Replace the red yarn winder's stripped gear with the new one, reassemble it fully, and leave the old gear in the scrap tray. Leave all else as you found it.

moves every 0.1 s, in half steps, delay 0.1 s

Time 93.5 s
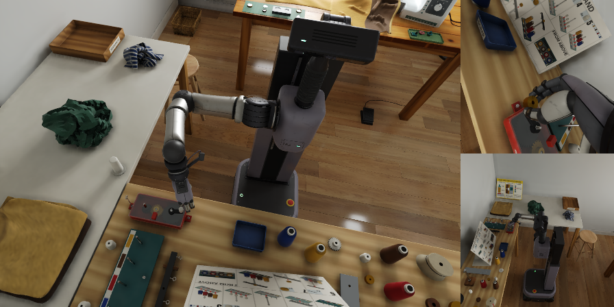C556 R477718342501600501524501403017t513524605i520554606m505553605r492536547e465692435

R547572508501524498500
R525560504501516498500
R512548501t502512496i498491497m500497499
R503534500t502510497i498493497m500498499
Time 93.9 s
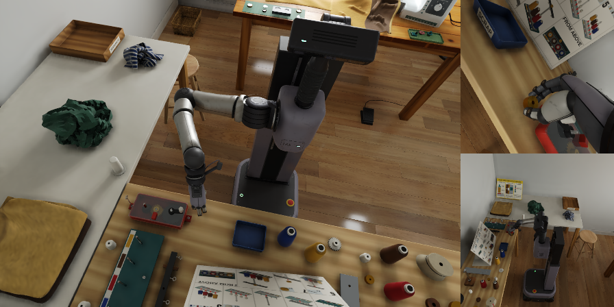C556 R486732343502600501508501400017t512524605i520554606m505553605r492536547e466693439

R500524500t502507498i499494498
R500512500t500503500i500498500m500499500
Rt500499500i501501500m500501500
R501500498500502500500t500498500i500502500m500502500
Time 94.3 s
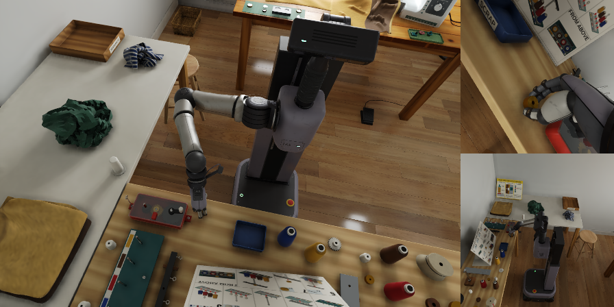C556 R486737344502600501507501400018t512523605i520554606m505554605r492536547e466693439

Rt500497500i500503500m500503500
Rt500496500i500504500m500504500
Rt500493500i500508500m500506500r500499504
R502500501i499508499m500505500
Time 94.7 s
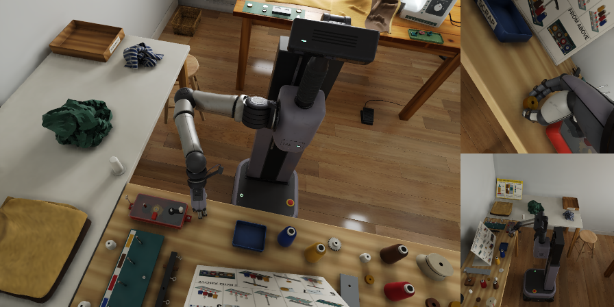C556 R486737343502600501506501400024t512521605i520557606m505557605r492536547e466693439

Rt501495499i499507499r500500505
R502498501t501499500i499502500r500499505
R503488500i500499501m500502501
R501476498t500502500i500497500r500499503
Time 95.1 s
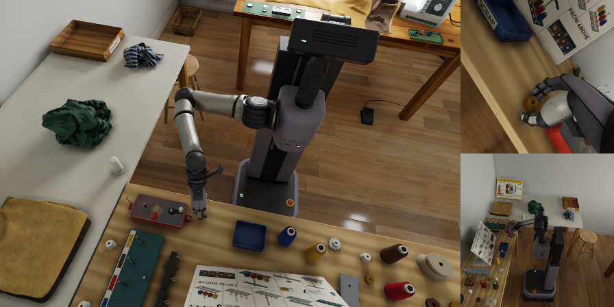C556 R486737344502600501506501400036t513515604i520565605m505561605r492535552e466693439

R501464498m500501500
R501456498i500499500
R503450500
R503448500
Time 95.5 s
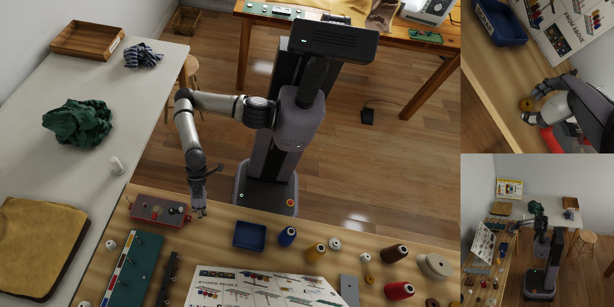C556 R486732344502600501506501400033t513516604i520562605m505563605r492534555e466693439

R503446500
R498444499500502500500
R490444497500514500500t500504500i500497500m500498500
R475446493500528500500t500501500i500498500
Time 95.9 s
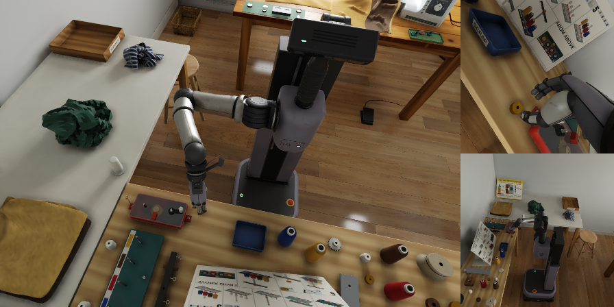C556 R486723344502600501506501400034t513516604i520563605m505563605r492534555e466692438

R457456490500538503500t500505499i500497499m500497499
R441468488500544503500t500499500i501500500m500499500
R433480486500546503500i500501500
R430488486500546503500m500501501
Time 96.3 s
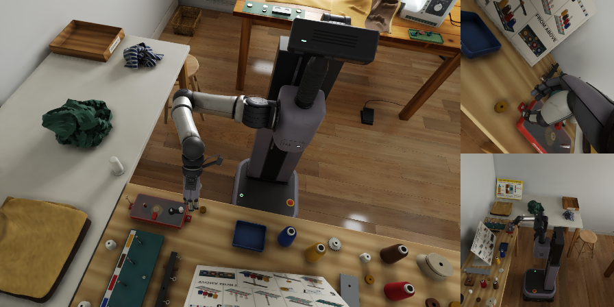C556 R480715342502600500487501401027t513520604i520560605m505560605r492534555e465691435

R428494485500546503500
R431496485500544503500
R437500487500540503500
R450504489500532503500
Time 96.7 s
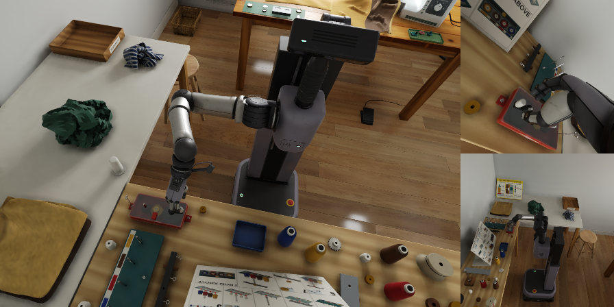C556 R467714340501600500460501408031t513518604i520561605m505561606r492534555e465690433

R469504494500522500500
R487502497500510500500
hold
hold
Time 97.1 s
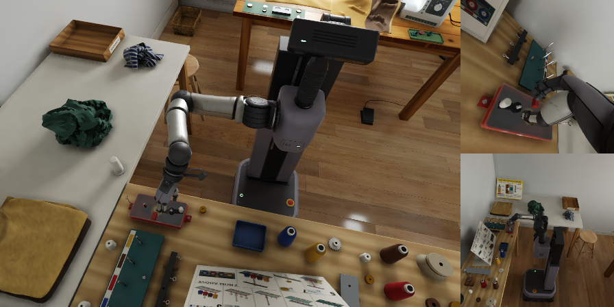C556 R460714338501600501446501416031t513518604i520561605m505561606r492534555e464689431

hold
R501508498499490502500
R501518498499478502500
R500526497499470502500
R500528497499468502500
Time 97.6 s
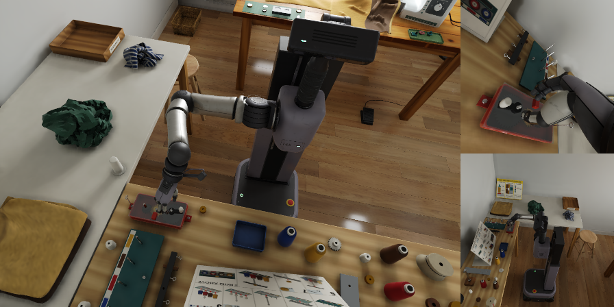C556 R460716338500600500451500413031t513518604i520561605m505561606r492534555e464689432

R501534498500478500500
R501540498
R500540500
R500538500
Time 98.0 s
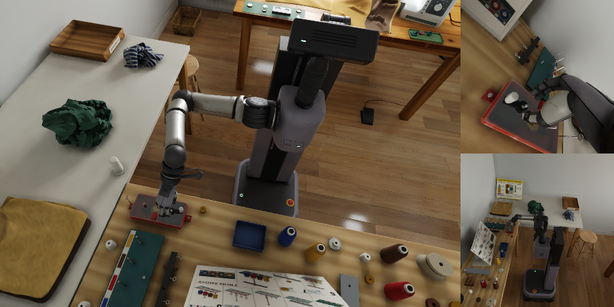C556 R460721338500600500464500407031t513518604i520561605m505561606r492534555e465691434

R503528500
R503520500t500504500i500496500m500495500
Rt500505500m500494500
Ri500495500m500494499
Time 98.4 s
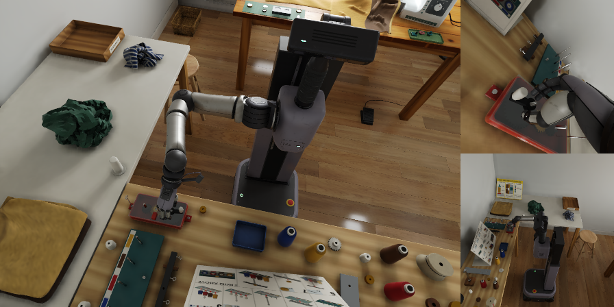C556 R460727338500600500464500407029t513518604i520560605m505560606r492534555e465691434

Rt500504500i500495500m500494499
Rt500504500i500495500m500495500
Ri500495500m500498500
Rt500499500i500495500m500501500
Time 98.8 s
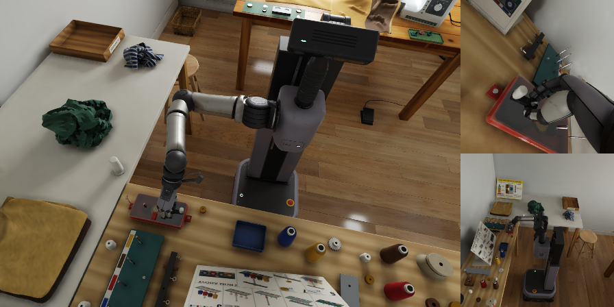C556 R460728338500600500464500407018t513523604i520554605m505553605r492534555e465691434

Ri500495500
Rt500504499i500499499m500497499
Rt500510498i499497498m500494498r500500499
Rr500500497
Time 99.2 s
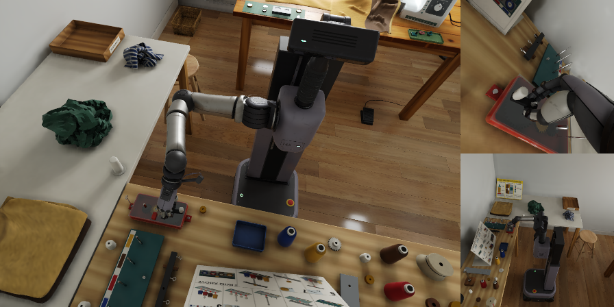C556 R460728338500600500464500407017t513523604i520551606m505554605r492534555e465691434

Rt500507498m500496499
Rt500509498i500496499m499495498
R503488500t500510497r500500498
R503474500m500494498r500500498
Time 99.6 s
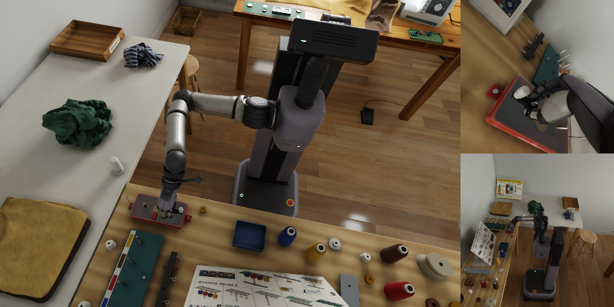C556 R460728338500600500464500407015t513524604i520551605m505553605r492534552e465691434

R503460500i499496499m500494498r500500498
R503454500r500500498
R509454495499502502500t500510497r500500498
R521458489499506502500i499495498m500493497r500501498
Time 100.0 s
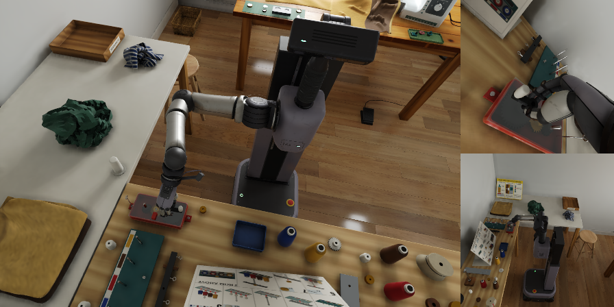C556 R460722338500600500464500407014t513525604i520551605m505553605r492534550e465691434

R542474479499508504500t500511497r500501498
R562492469501510506500
R582512460499512507500r500501499
R595528452499514507500t500512497
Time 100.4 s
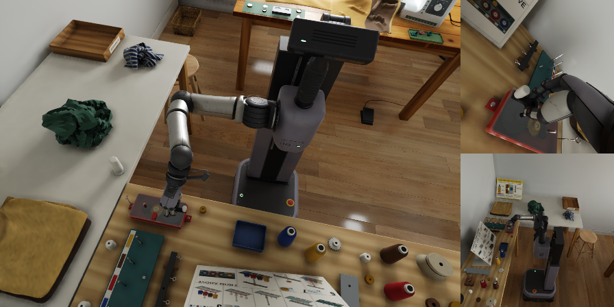C556 R465717335498600500460499408014t513525604i520550605m505552605r492535548e464689429

R598542452499514507500t500513496m499493497
R591552454499514507500m499492497
R570558465499512507500
R548558477501510506500
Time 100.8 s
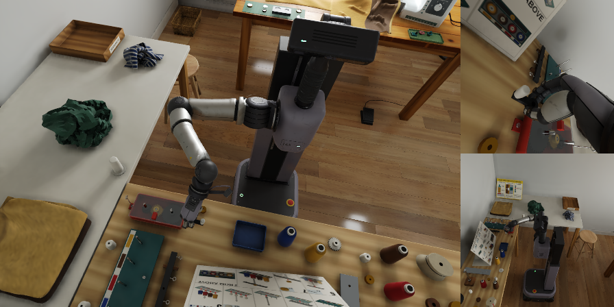C556 R481723327493600500453497412014t513525604i520550605m505552605r492536547e463684416

R526552490
R511542496
R503532500
R500522500t500510497i499496499m500494498
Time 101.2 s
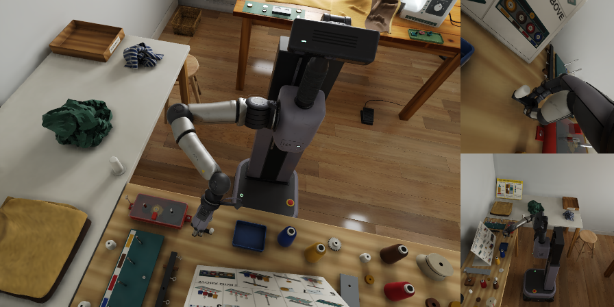C556 R487733324491600501449496414014t513525604i520550605m505552605r492536547e464683409

R502514501t500503499i500499499m500498499
Rt500499500i500501500m500501500
Rt500498500i500502500m500502500
Rt500497500i500503500m500503500
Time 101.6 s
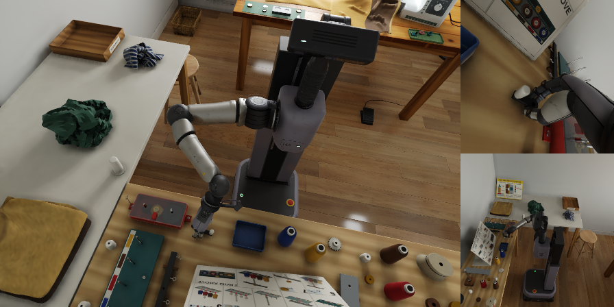C556 R487736324491600501449496414016t513524604i520551605m505553605r492536547e464684409

Rt500496500i500504500m500504500
Rt500495500i500507500m500506500r500499504
Ri500507501
Rr500499505
